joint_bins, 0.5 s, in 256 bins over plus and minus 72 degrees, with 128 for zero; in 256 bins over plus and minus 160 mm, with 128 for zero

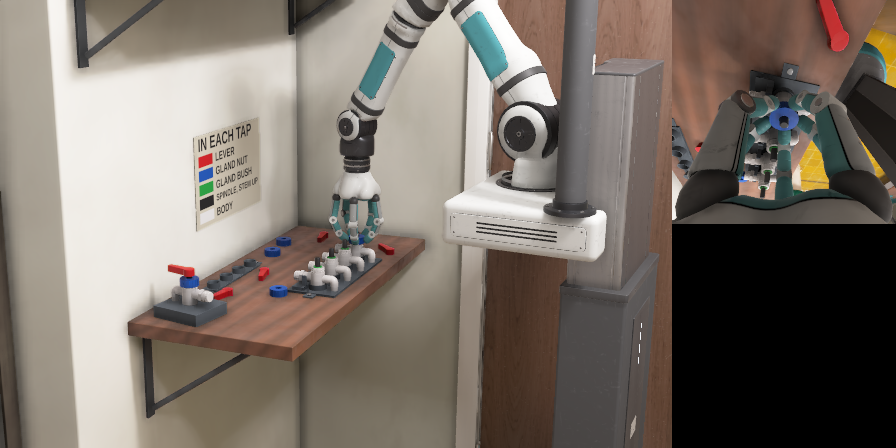R joints 14 29 120 0 31 -157, 494 -106 63, 0 0 -100, -81 59 0, 33, tips 0 -23 148, 22 -7 148, 15 20 148, -14 20 147, -24 -7 147. Torso joints 705. Base. Camera -485 1873 666, 45 -86 -25, -89 -46 0

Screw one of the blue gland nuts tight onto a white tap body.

128 129 128 128 128 224 25 128 138 122 115 133 120 119 117 120 136 116 120 141 132 120 128 128 128 128
